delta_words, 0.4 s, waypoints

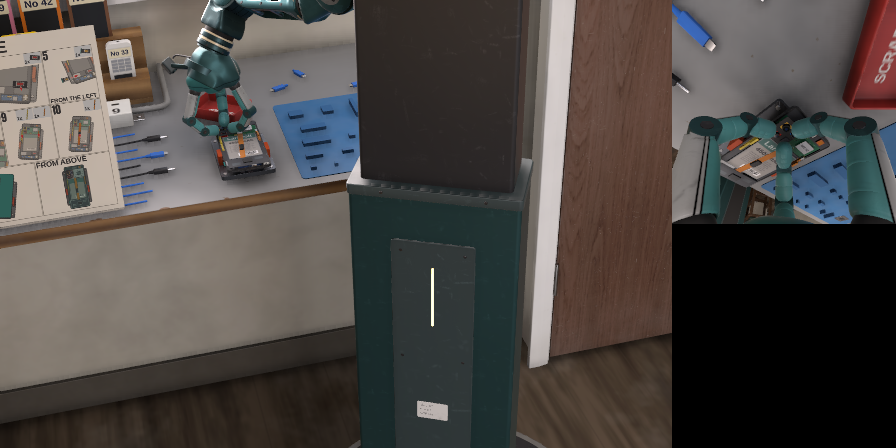R -242 951 1750, 8 100 -4, 83 -5 56, 20, tips 0 -19 136, 16 9 136, -16 9 136. Base. Camera 979, -3 55 83, 100 5 0

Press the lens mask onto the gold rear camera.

R down 6 tipaway 0 open 1t500500500i500500500m501500500 B500500500
